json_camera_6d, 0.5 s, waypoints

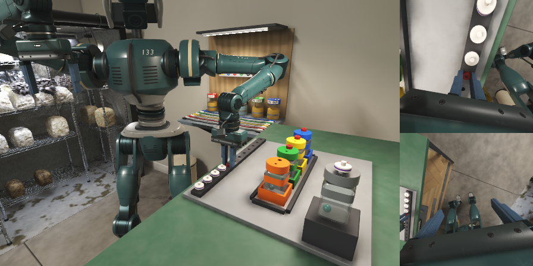R -386 -119 590, 3 94 34, -100 1 6, 110. L 98 101 756, 3 94 33, -80 -18 57, 17. Base. Camera 390, -3 -94 -34
{"right": {"position": [-0.386, -0.119, 0.590], "rotation": [-0.051, 0.337, -0.940, -0.998, 0.014, 0.060], "gripper": 0.110}, "left": {"position": [0.098, 0.101, 0.756], "rotation": [-0.595, 0.276, -0.755, -0.804, -0.175, 0.569], "gripper": 0.017}, "base": [0.000, 0.000, 0.000]}

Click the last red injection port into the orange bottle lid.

{"right": {"position": [-0.386, -0.119, 0.590], "rotation": [-0.051, 0.337, -0.940, -0.998, 0.014, 0.060], "gripper": 0.110}, "left": {"position": [0.098, 0.085, 0.749], "rotation": [-0.594, 0.276, -0.755, -0.804, -0.174, 0.569], "gripper": 0.008}, "base": [0.000, 0.000, 0.000]}
